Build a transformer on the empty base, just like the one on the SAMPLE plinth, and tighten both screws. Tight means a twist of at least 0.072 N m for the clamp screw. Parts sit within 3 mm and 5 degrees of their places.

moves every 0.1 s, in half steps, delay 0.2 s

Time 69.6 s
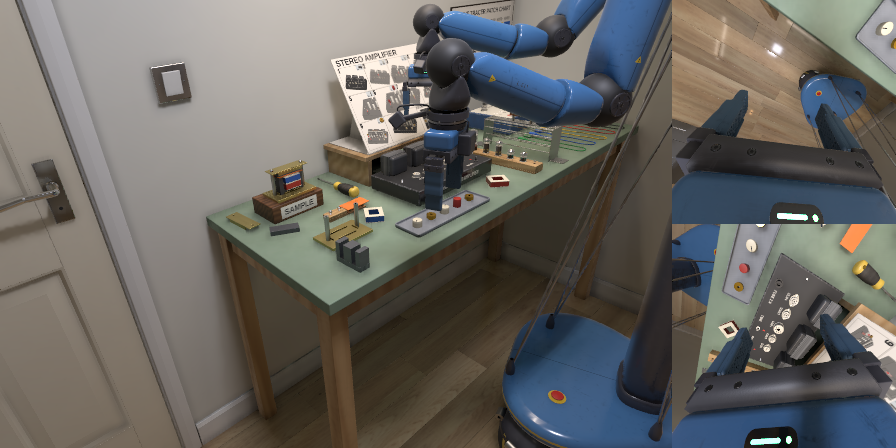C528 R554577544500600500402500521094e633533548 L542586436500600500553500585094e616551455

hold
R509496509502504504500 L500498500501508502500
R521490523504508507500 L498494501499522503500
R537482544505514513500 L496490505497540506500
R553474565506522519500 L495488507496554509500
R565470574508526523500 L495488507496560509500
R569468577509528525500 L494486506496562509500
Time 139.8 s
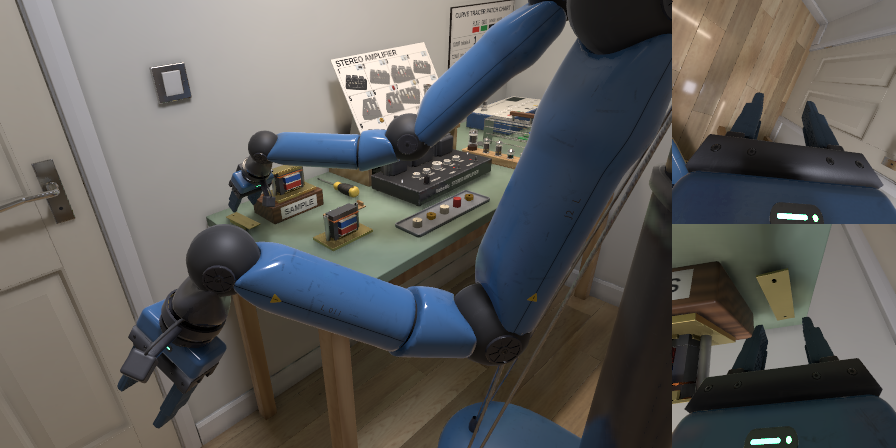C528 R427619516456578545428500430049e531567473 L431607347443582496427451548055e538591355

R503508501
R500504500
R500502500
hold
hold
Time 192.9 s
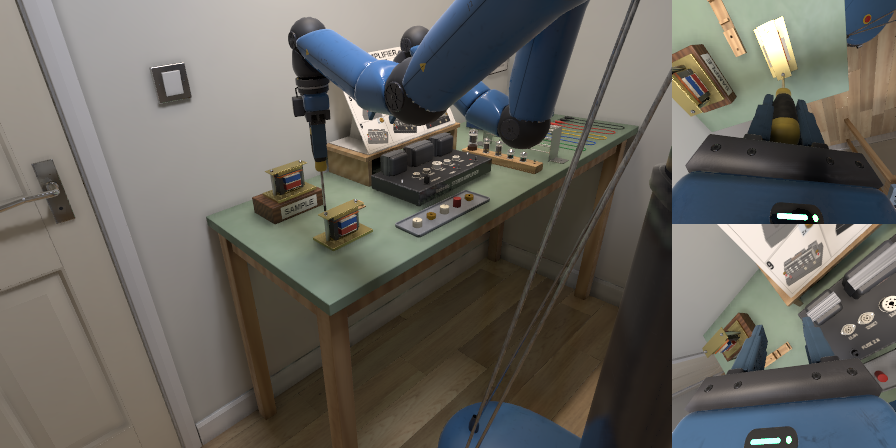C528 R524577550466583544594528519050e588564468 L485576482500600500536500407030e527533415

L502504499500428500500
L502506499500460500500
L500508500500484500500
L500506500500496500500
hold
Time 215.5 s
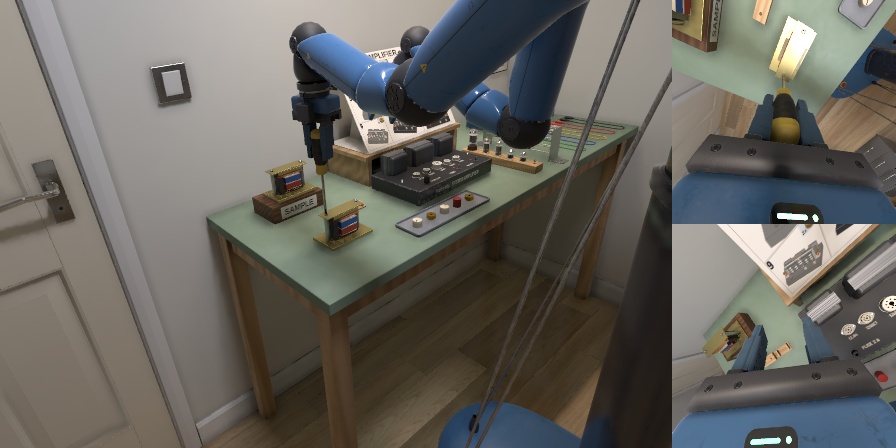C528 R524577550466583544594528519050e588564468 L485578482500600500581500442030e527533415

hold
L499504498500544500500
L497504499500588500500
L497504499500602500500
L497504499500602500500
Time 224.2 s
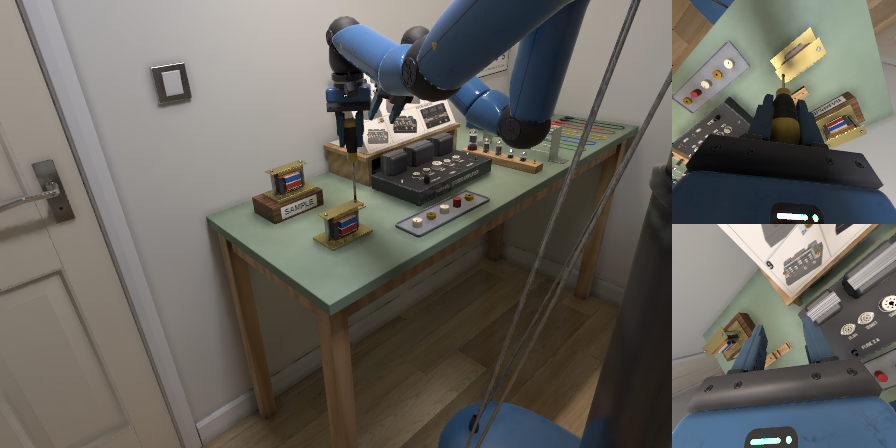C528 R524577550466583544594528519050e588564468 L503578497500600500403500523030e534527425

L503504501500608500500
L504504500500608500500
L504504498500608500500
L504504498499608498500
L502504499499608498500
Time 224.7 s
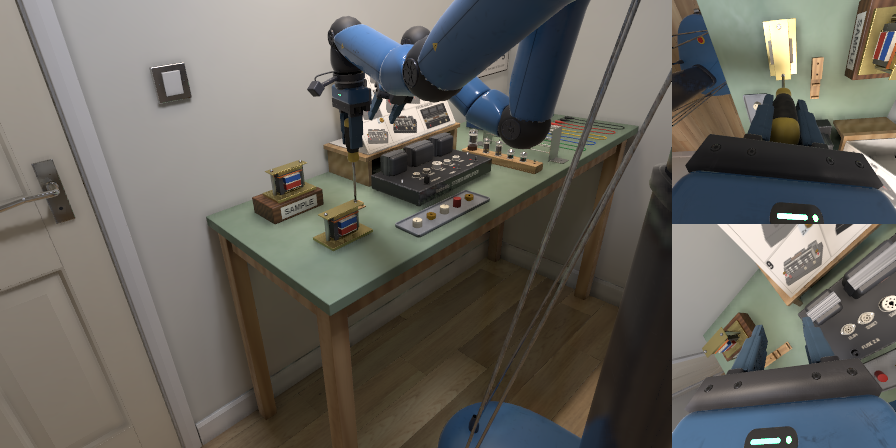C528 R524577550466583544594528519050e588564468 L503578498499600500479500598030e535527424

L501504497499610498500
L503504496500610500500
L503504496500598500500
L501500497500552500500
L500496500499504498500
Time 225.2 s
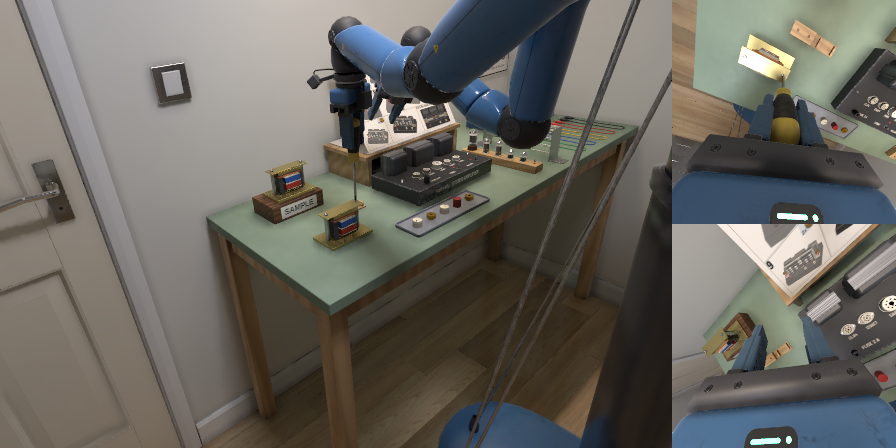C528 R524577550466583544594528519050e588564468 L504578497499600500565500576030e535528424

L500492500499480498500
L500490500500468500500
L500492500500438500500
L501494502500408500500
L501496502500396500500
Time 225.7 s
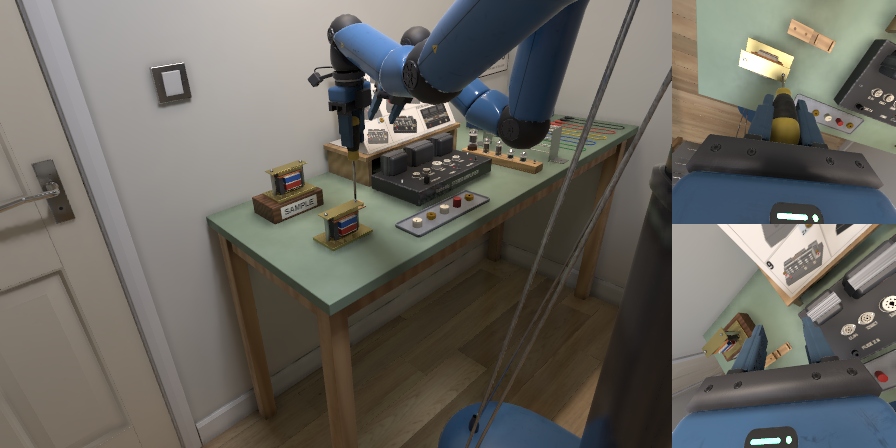C528 R524577550466583544594528519050e588564468 L503577497500600500552500585030e535528424

L498498501500394500500
L498500501500394500500
L498500501500394500500
L499500498500394500500
L499498498500394500500
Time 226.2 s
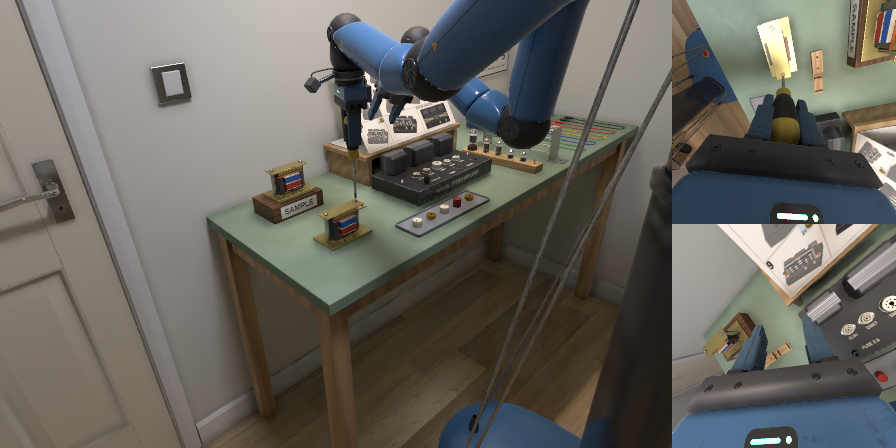C528 R524577550466583544594528519050e588564468 L503576498500600500464500593030e535527425

L499498498500394500500
L497498499500392500500
L497500499500392500500
L499500498500394500500
L501498497500394500500
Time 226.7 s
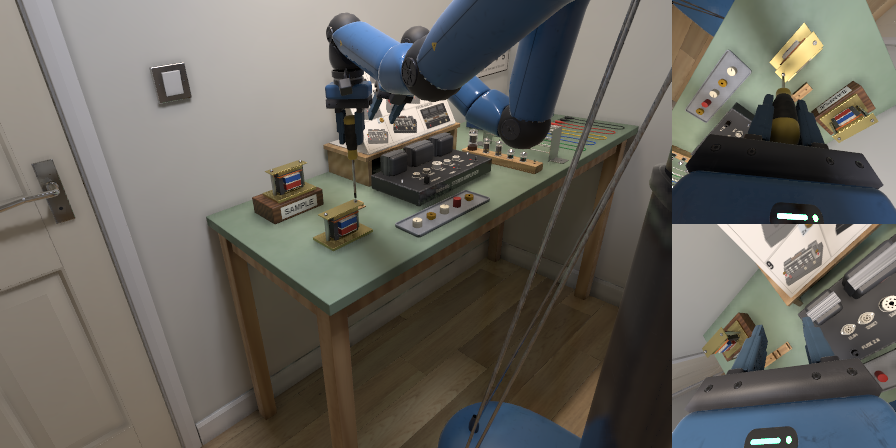C528 R524577550466583544594528519050e588564468 L503576498500600500401500517030e534527425

L501498497500394500500
L501498497502394499500
L501500497502392499500
L501500497500392500500
L501498497500394500500
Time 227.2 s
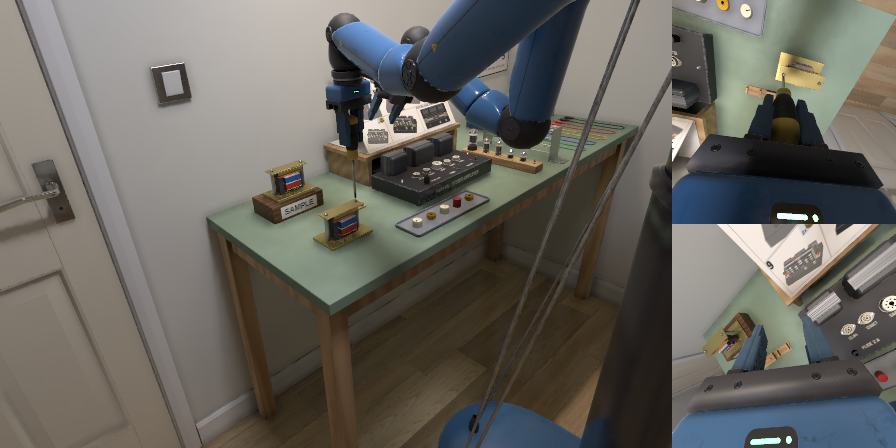C528 R524577550466583544594528519050e588564468 L503576497500600500434500425030e534527424

L502498499500394500500
L502500499500394500500
L502500499500394500500
L502502499500398500500
L502504499500428500500
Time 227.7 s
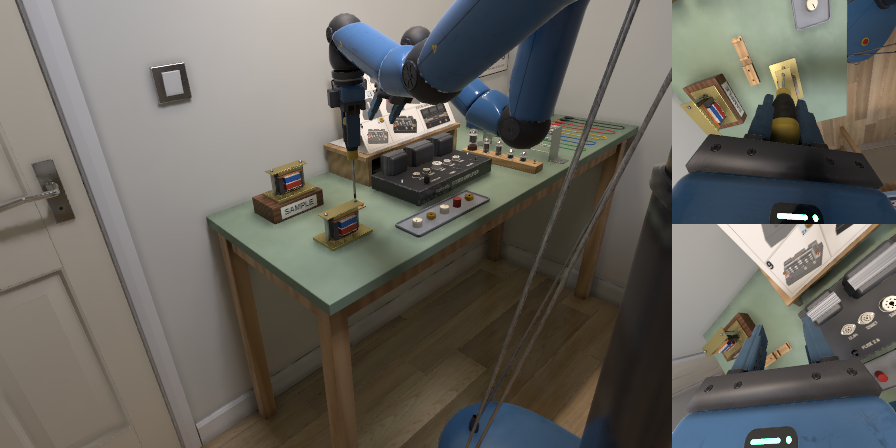C528 R524578550466583544594528519050e588564468 L503577497500600500540500409030e535528424

L502506499500462500500
L502506499500482500500
L502506499
hold
L500504500
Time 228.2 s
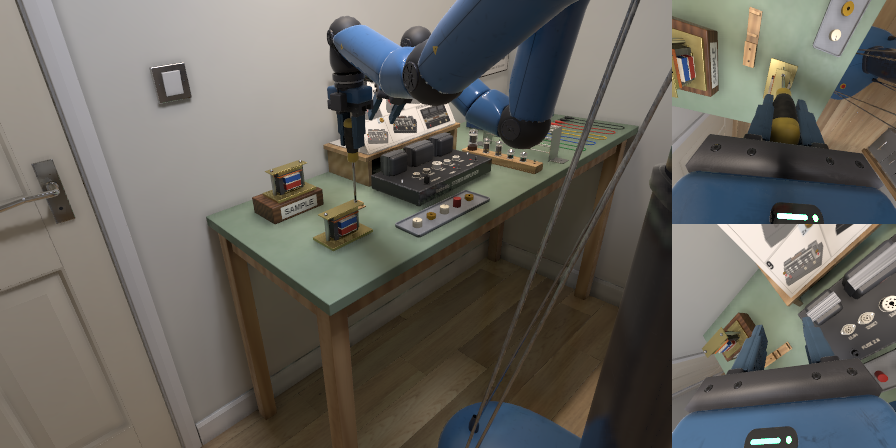C528 R524577550466583544594528519050e588564468 L503578497500600500571500430030e535528424

hold
hold
L499504498500550500500
L497504499500598500500
L497504499500614500500
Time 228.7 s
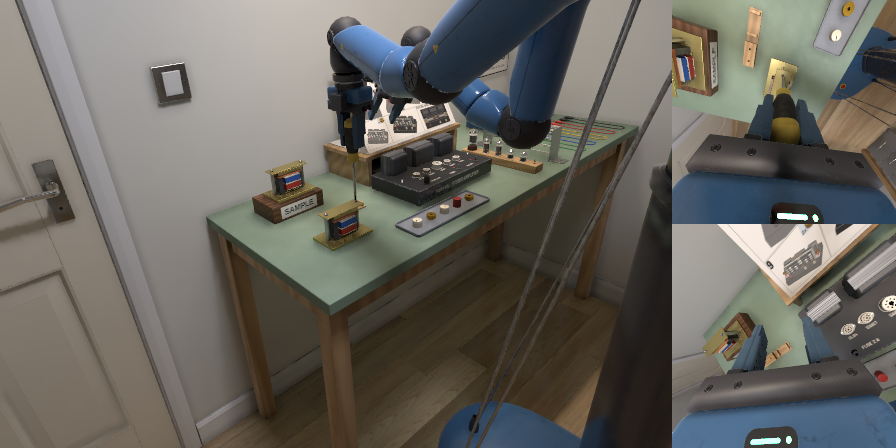C528 R524577550466583544594528519050e588564468 L503578497500600500560500420030e535528424

L498504501500616500500
L498504501500616500500
L498504501500616500500
L498504501500616500500
L499504503500614500500
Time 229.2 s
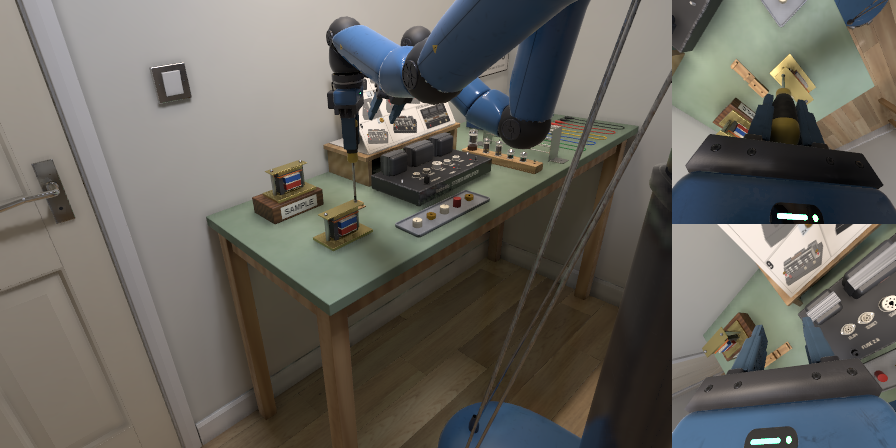C528 R524577550466583544594528519050e588564468 L503578497500600500457500410030e534528424

L499504503500614500500
L499504503500616500500
L501504502500616500500
L502504504500616500500
L503504501500616500500
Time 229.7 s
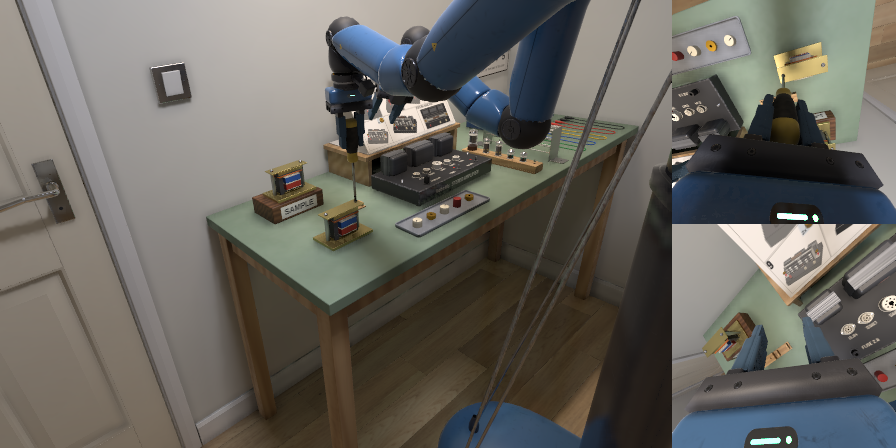C528 R524577550466583544594528519050e588564468 L502578497500600500401500486030e534527424

L503504501500616500500
L503504501500616500500
L503504501500616500500
L502504499500616500500
L502504499500616500500
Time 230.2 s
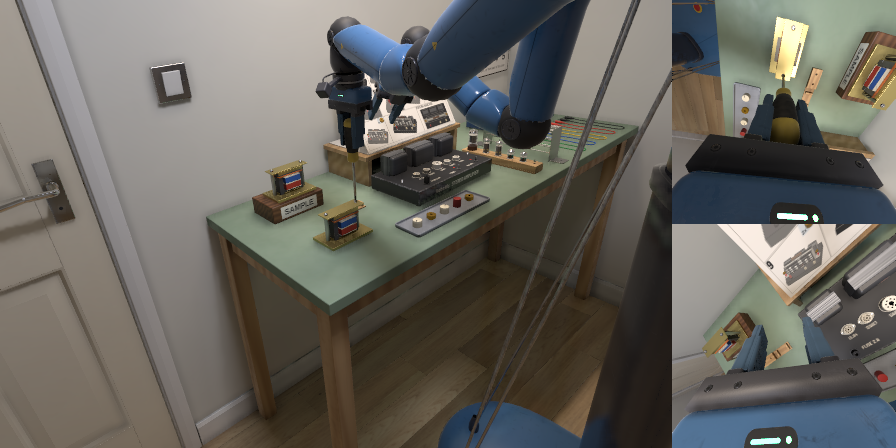C528 R524577550466583544594528519050e588564468 L503578498499600500443500582030e535527425

L502504499499616498500
L501504497500616500500
L503504496500616500500
L501504497500606500500
L501500497499558498500
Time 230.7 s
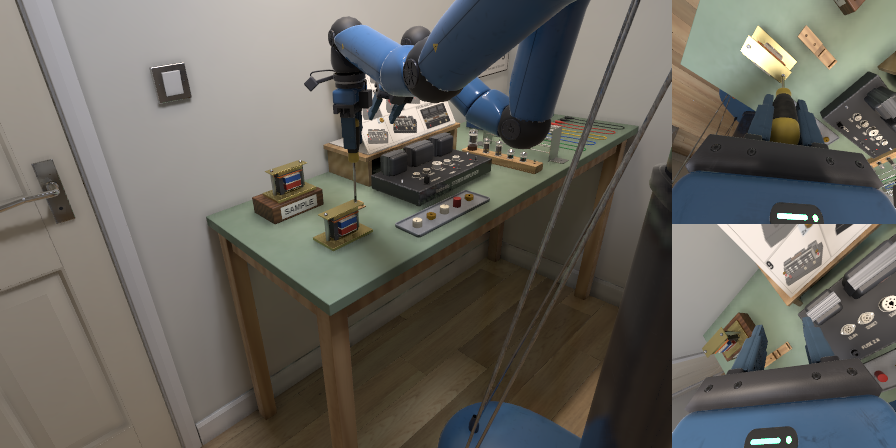C528 R524577550466583544594528519050e588564468 L504578497499600500556500583030e535528424

L500496500499506498500
L500492500500480500500
L500488500500466500500
L500492500500438500500
L500494500500408500500
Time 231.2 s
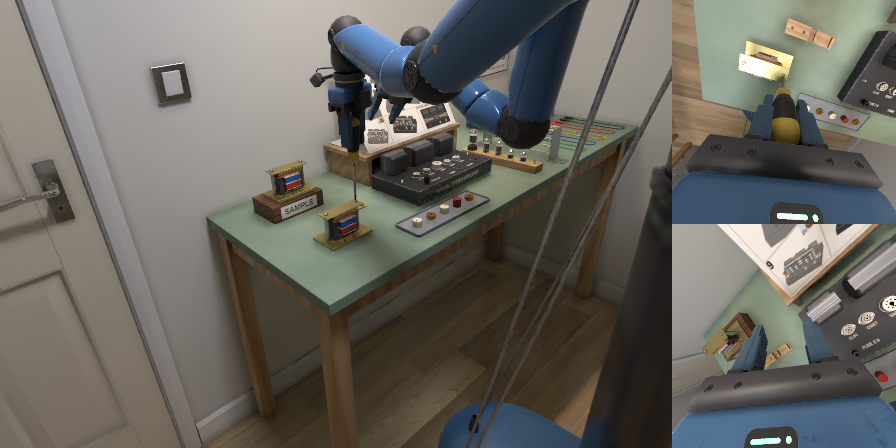C528 R524578550466583544594528519050e588564468 L503577497500600500564500577030e535528424

L500498500500396500500
L499498503500394500500
L498500501500394500500
L498500501500394500500
L497500499500394500500
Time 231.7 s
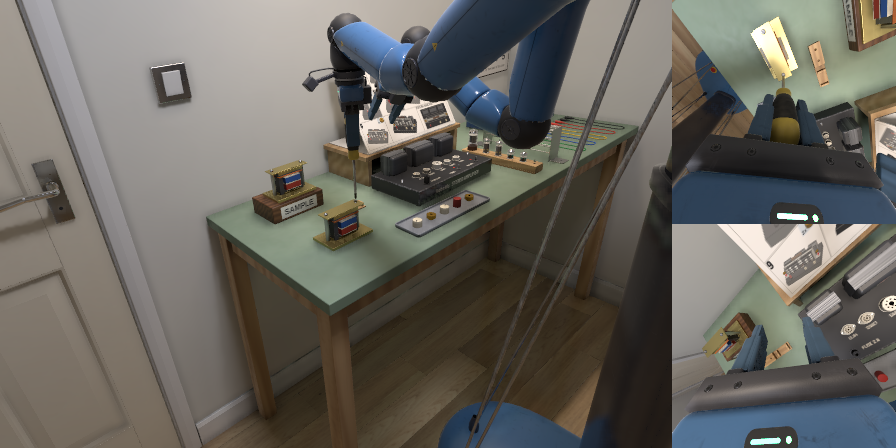C528 R524577550466583544594528519050e588564468 L503576498500600500474500597030e535527425

L497498499500394500500
L499498498500392500500
L499498498500392500500
L499500498500394500500
L499500498500394500500
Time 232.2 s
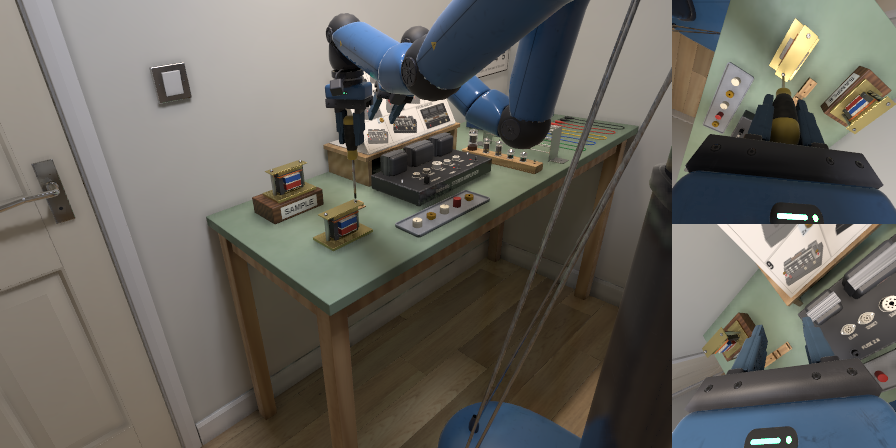C528 R524577550466583544594528519050e588564468 L503576498500600500404500527030e534527425

L499498498500394500500
L501498497500394500500
L501498497500394500500
L501500497500392500500
L501498497500394500500
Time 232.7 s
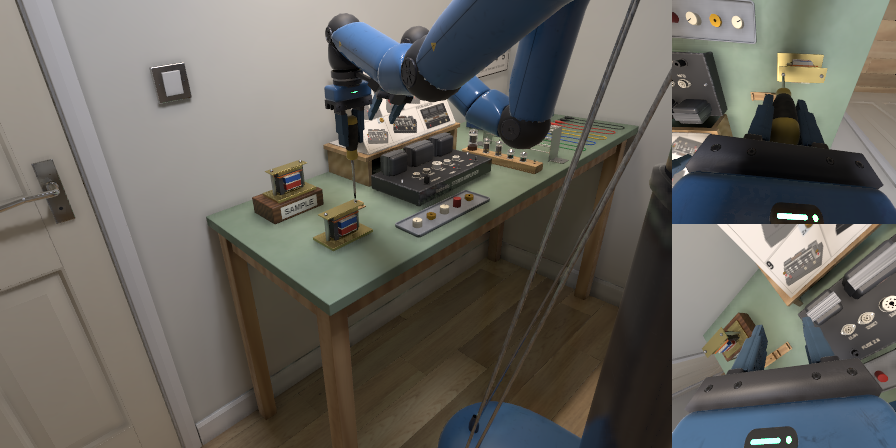C528 R524577550466583544594528519050e588564468 L502577497500600500427500432030e534527424

L501498497500394500500
L502500499500392500500
L504500498500392500500
L504500498501394502500
L502502499501400502500
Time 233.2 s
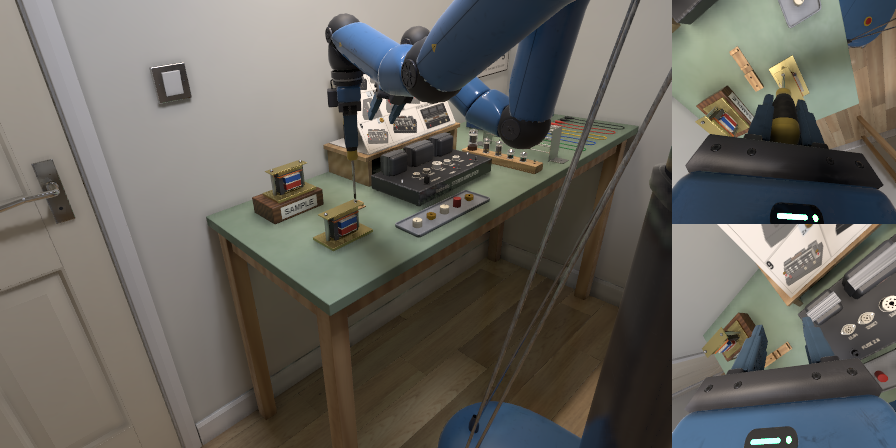C528 R524577550466583544594528519050e588564468 L503577497500600500511500401030e534527424

L502504499500428500500
L502506499500460500500
L500506500500484500500
L500506500500496500500
hold
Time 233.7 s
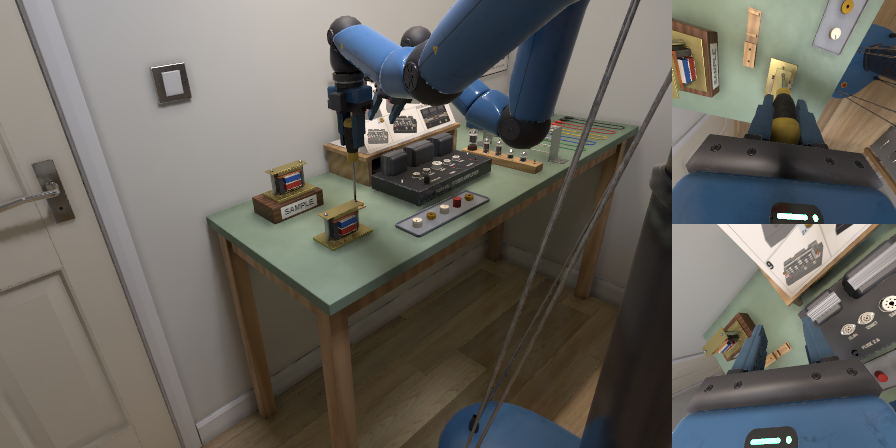C528 R524577550466583544594528519050e588564468 L503578497500600500571500429030e535528424

L500504500
hold
hold
L499504498500550500500
L497504499500598500500
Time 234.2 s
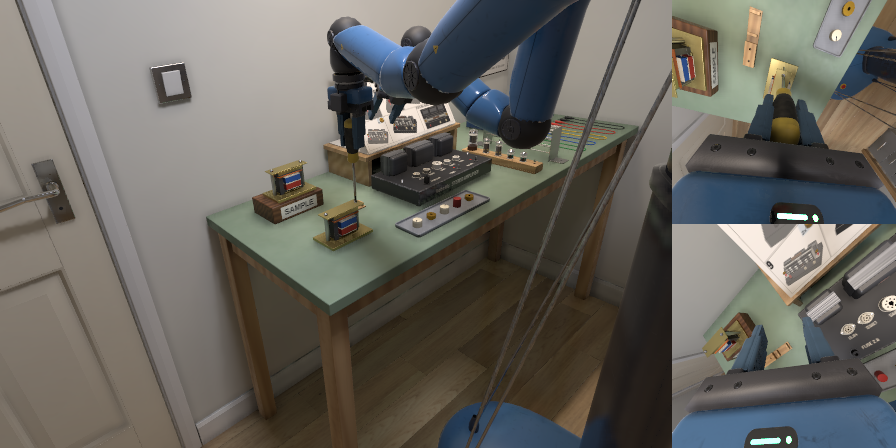C528 R524577550466583544594528519050e588564468 L503578497500600500571500430030e535528424

L497504499500614500500
L498504501500614500500
L498504501500616500500
L498504501500616500500
L499504503500616500500
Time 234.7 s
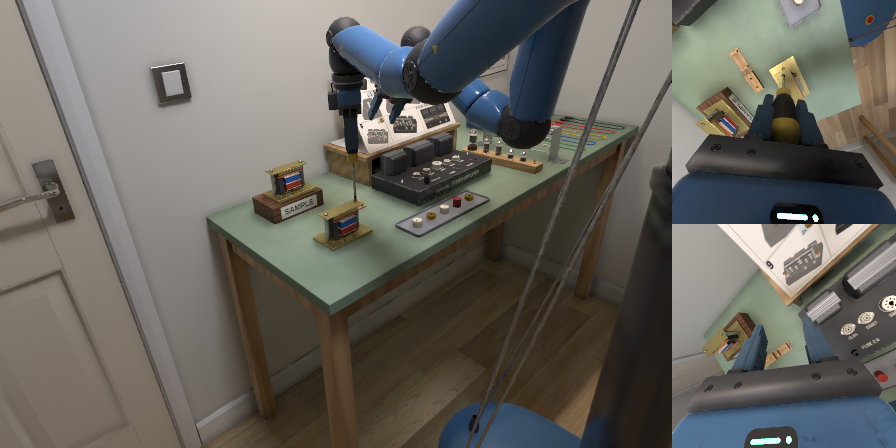C528 R524577550466583544594528519050e588564468 L503578497500600500477500403030e534528424

L499504503500616500500
L499504503500616500500
L499504503500616500500
L501504502500616500500
L501504502500616500500
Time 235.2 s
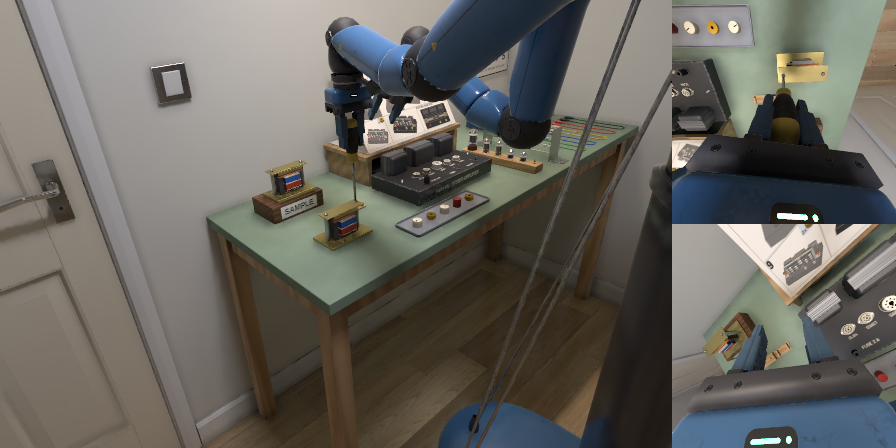C528 R524577550466583544594528519050e588564468 L502578497500600500406500465030e534527424

L503504501500616500500
L503504501500614500500
L503504501500616500500
L503504501502616499500
L502504499502616499500
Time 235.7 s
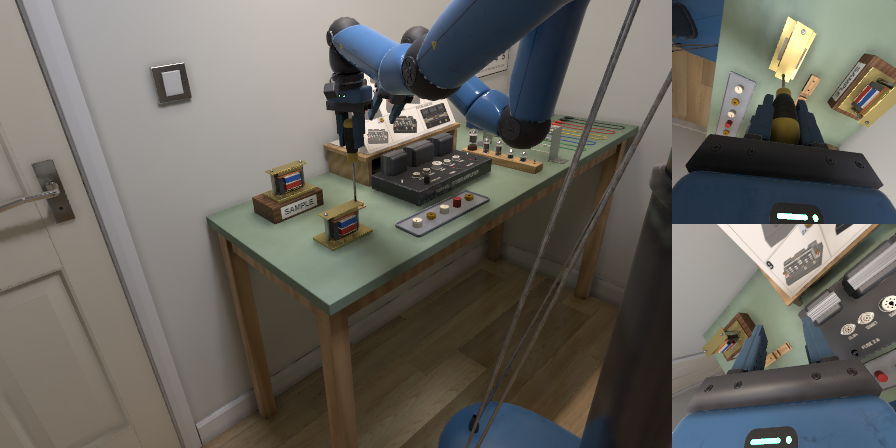C528 R524577550466583544594528519050e588564468 L503578498500600499426500567030e534527425

L504504498500616500500
L504504498500616500500
L502504499500616500500
L501504497500616500500
L501504497500606500500
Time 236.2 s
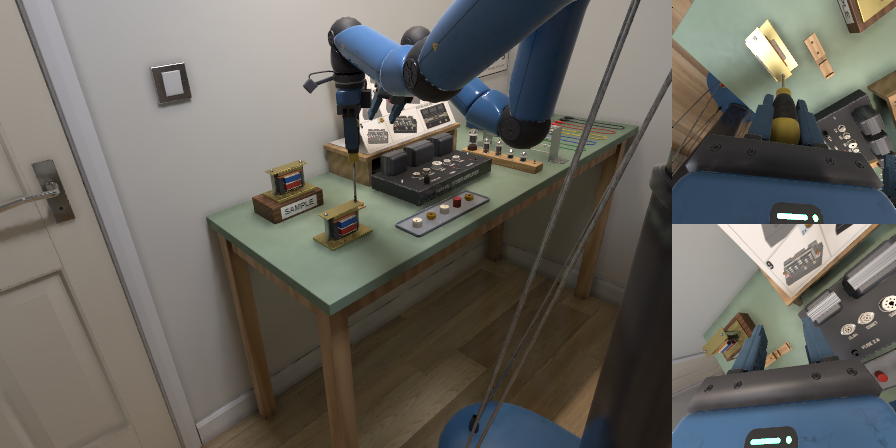C528 R524577550466583544594528519050e588564468 L503578497500600500537500593030e535527424

L501500497500558500500
L500496500500506500500
L500492500499480498500
L500490500500466500500
L500492500500438500500
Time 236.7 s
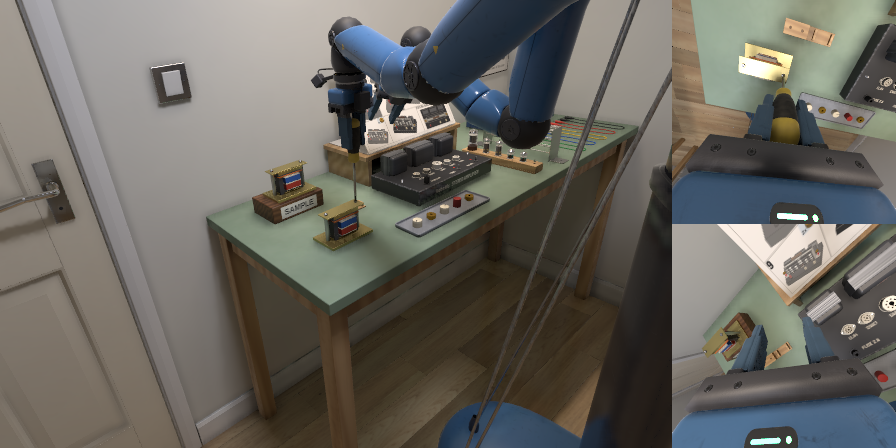C528 R524578550466583544594528519050e588564468 L503578497500600500570500572030e535528424

L501494502500408500500
L499496503500396500500
L498500501500394500500
L498500501500394500500
L498498501500394500500
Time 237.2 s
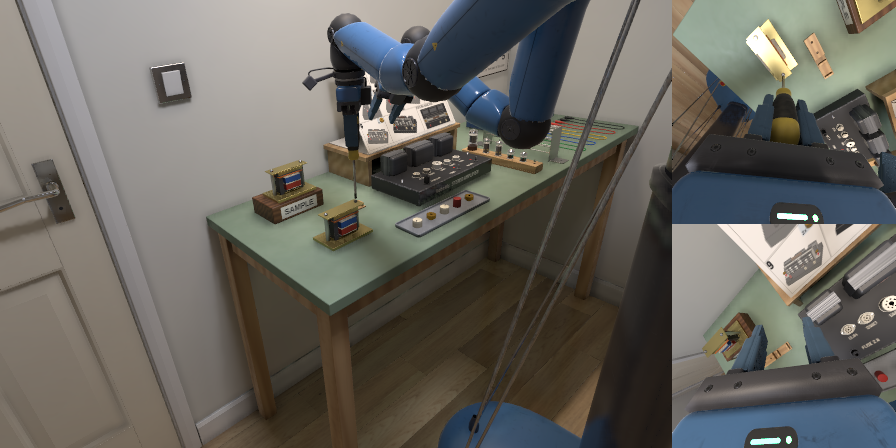C528 R524577550466583544594528519050e588564468 L503577498500600500494500600030e535527425

L498498501500394500500
L499500498500394500500
L499498498500394500500
L499498498500392500500
L499498498500392500500
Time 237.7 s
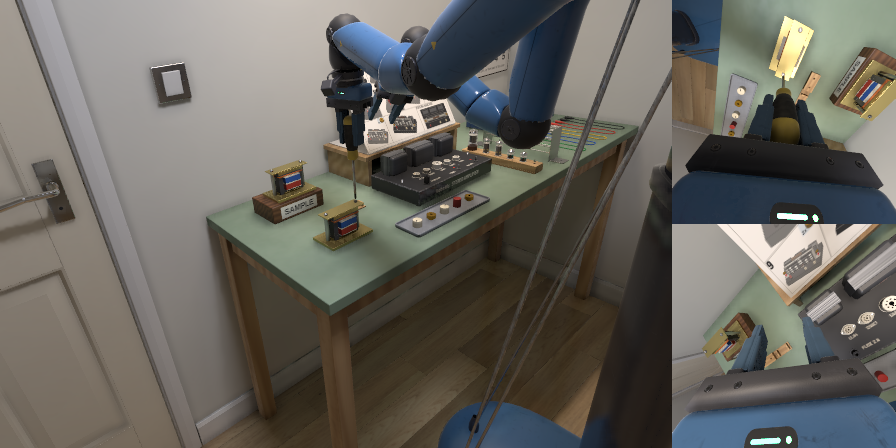C528 R524577550466583544594528519050e588564468 L503577498500600500412500547030e534527425

L498500496500394500500
L498500496500394500500
L499500498500394500500
L501498497500394500500
L501498497500394500500
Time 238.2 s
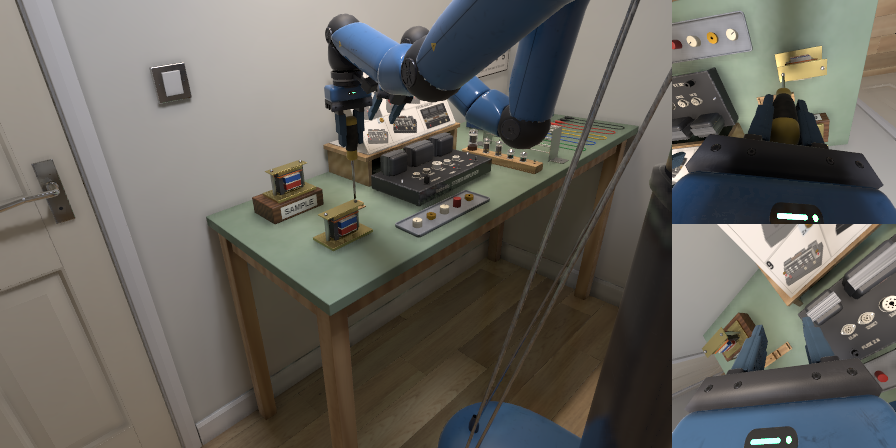C528 R524578550466583544594528519050e588564468 L502577497500600500410500457030e534527424

L501498497500392500500
L502498499500392500500
L502500499500394500500
L504500498500394500500
L504500498500394500500
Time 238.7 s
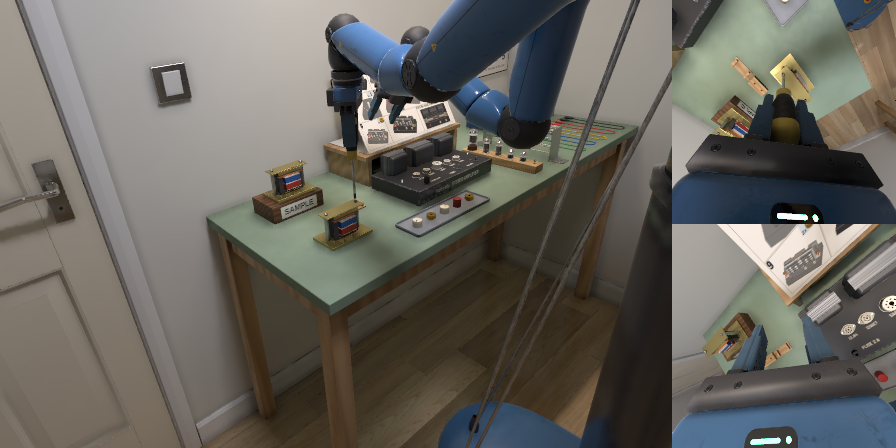C528 R524577550466583544594528519050e588564468 L502577497500600500501500400030e534527424

L502502499501400502500
L502504499501428502500
L502506499500460500500
L500506500500482500500
L500506500
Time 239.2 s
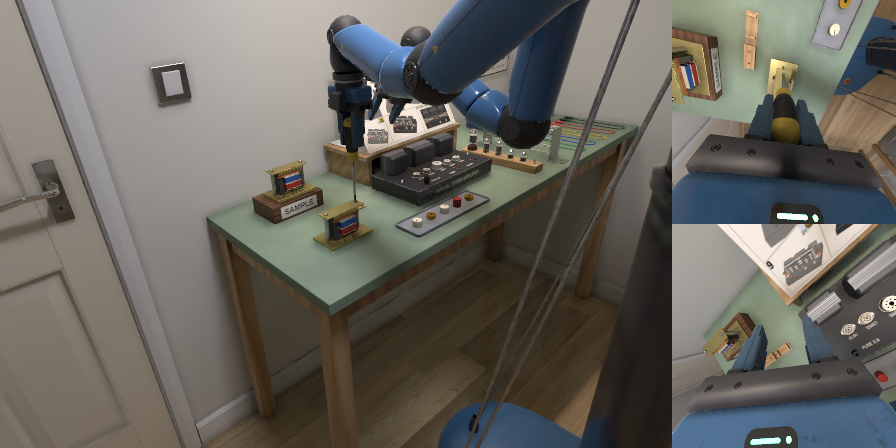C528 R524577550466583544594528519050e588564468 L503578497500600500568500427030e535528424

L500506500500500500500
hold
hold
L499504498500550500500
L497504499500598500500
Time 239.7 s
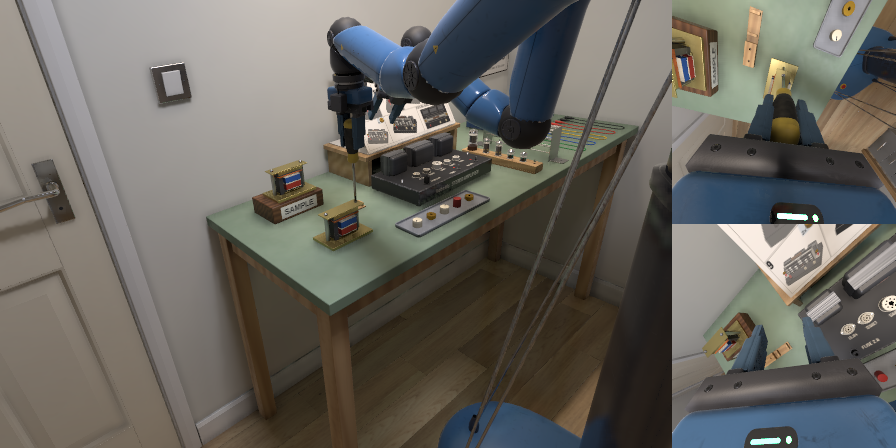C528 R524577550466583544594528519050e588564468 L503578497500600500571500430030e535528424

L497504499500614500500
L498504501500616500500
L498504501500616500500
L498504501500616500500
L499504503500616500500
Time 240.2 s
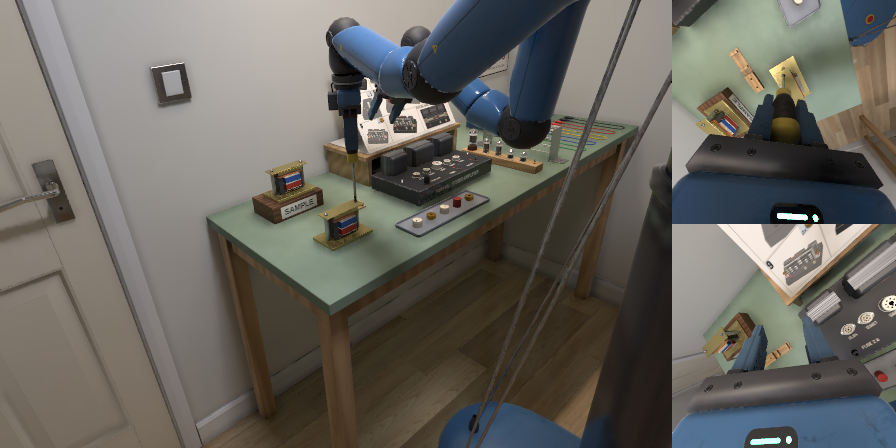C528 R524577550466583544594528519050e588564468 L503578497500600500477500403030e534528424

L499504503500614500500
L499504503500616500500
L499504503500616500500
L501504502501616502500
L501504502501616502500
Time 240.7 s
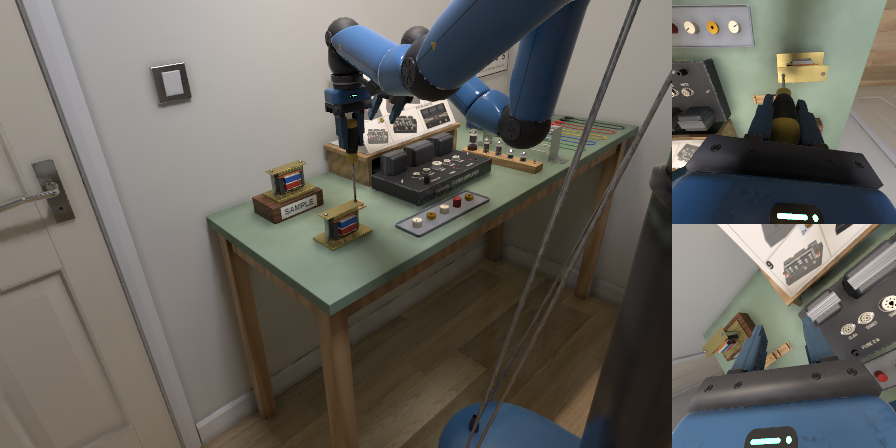C528 R524577550466583544594528519050e588564468 L502578497500600499403500476030e534526425

L501504502500616500500
L501504502500616500500
L503504501502616499500
L503504501502616499500
L503504501501616502500
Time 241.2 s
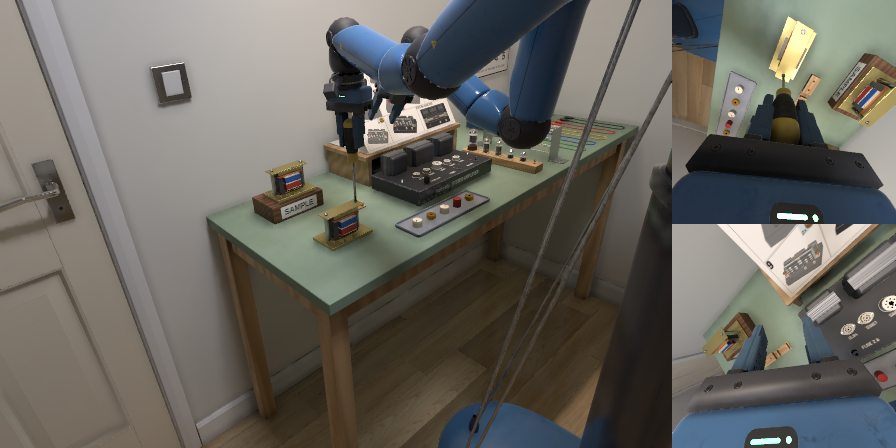C528 R524577550466583544594528519050e588564468 L503578498500600499426500568030e534526425

L504504498501616502500
L502504499502616499500
L502504499500616500500
L501504497500616500500
L501504497500606500500
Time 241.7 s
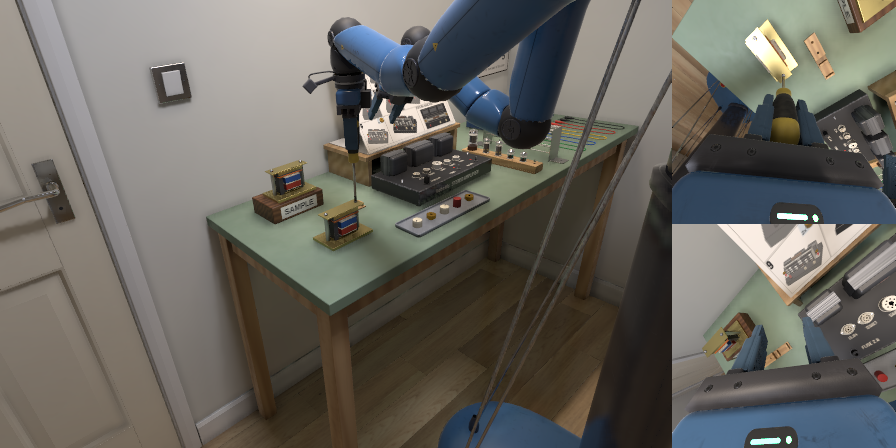C528 R524577550466583544594528519050e588564468 L503578497500600500537501593030e535527425

L499500498500558500500
L500496500500506500500
L500492500500480500500
L500490500500466500500
L501492502500438500500
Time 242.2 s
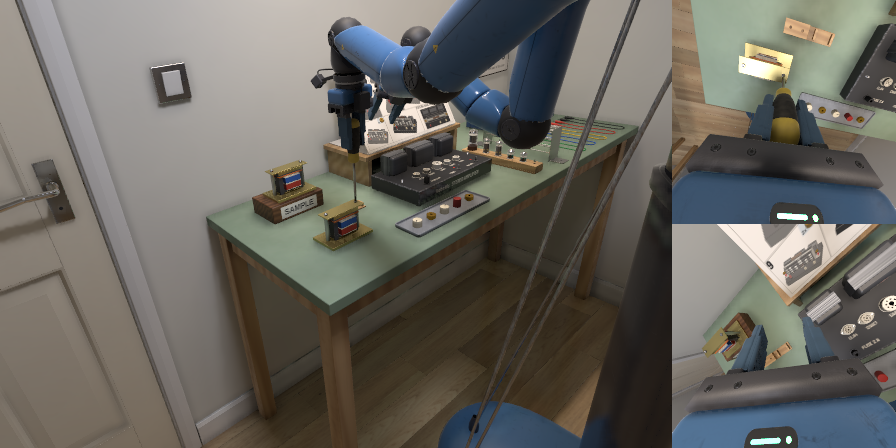C528 R524578550466583544594528519050e588564468 L503578497500600500570500572030e535528424

L501494502500410500500
L500498500500396500500
L498498501500394500500
L498500501500394500500
L498498501500394500500
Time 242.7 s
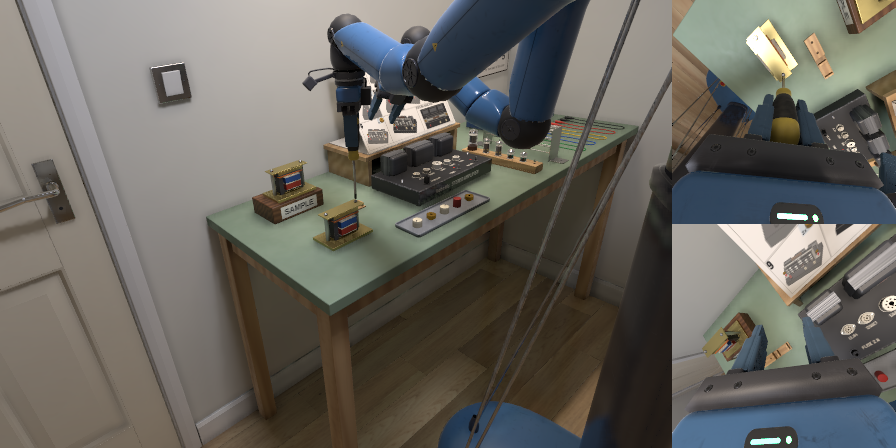C528 R524577550466583544594528519050e588564468 L503577497500600500504500600030e535527425

L497498499500394500500
L497498499500392500500
L499500498500392500500
L499500498500394500500
L499500498500394500500
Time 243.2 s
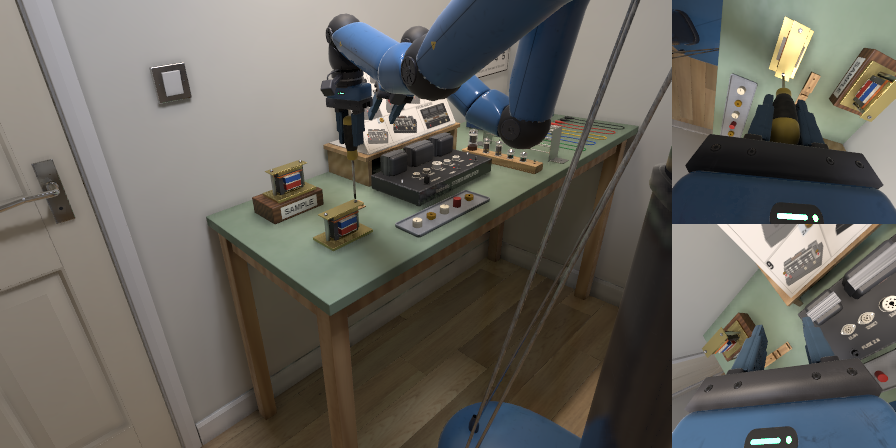C528 R524577550466583544594528519050e588564468 L503577498500600500416500555030e534527425

L499498498500394500500
L499498498500394500500
L501500497500392500500
L501500497500394500500
L501498497500394500500
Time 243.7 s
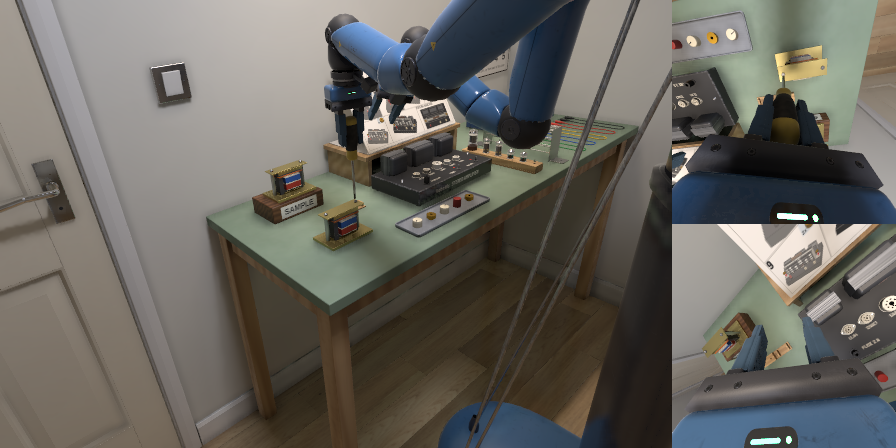C528 R524578550466583544594528519050e588564468 L502577497500600500410500457030e534527425

L501498497500394500500
L501498497500392500500
L502498499500392500500
L502500499500394500500
L504502498500394500500
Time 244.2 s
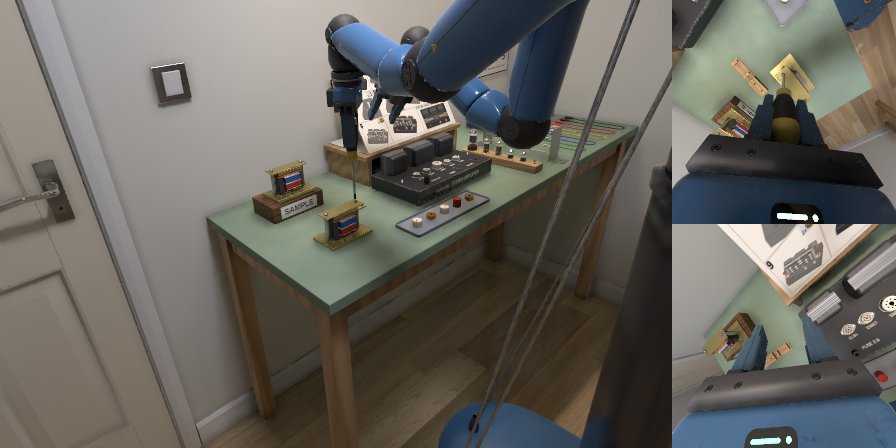C528 R524577550466583544594528519050e588564468 L502577497500600500491500400030e534527424

L504502498501398502500
L502504499501428502500
L500506500500460500500
L500506500
L500506500500496500500
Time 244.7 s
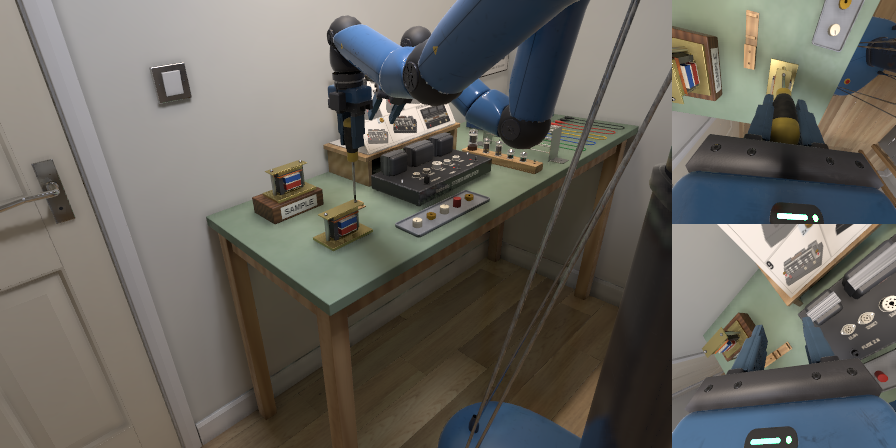C528 R524577550466583544594528519050e588564468 L503578497500600500570500428030e535528424

hold
hold
L499504498500550500500
L497504499500598500500
L497504499500614500500
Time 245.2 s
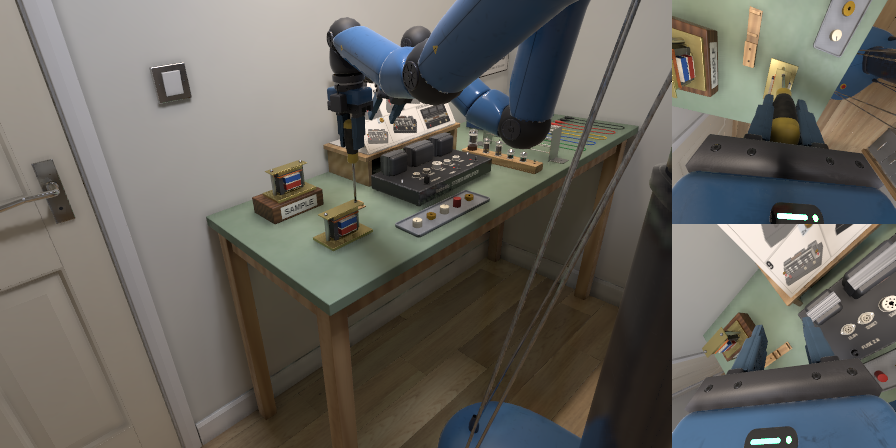C528 R524577550466583544594528519050e588564468 L503578497500600500560500420030e535528424

L498504501500616500500
L498504501501616502500
L498504501501614502500
L499504503500614500500
L497504504500616500500
